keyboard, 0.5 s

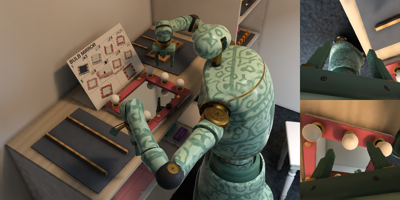R 20 1093 1452, 1 100 -1, 98 -1 -18, 65. L -116 1100 915, -1 100 1, -27 -1 96, 72. Base. Camera 2029, -4 68 73, 100 5 0

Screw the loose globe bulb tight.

R> d22 r24 w82
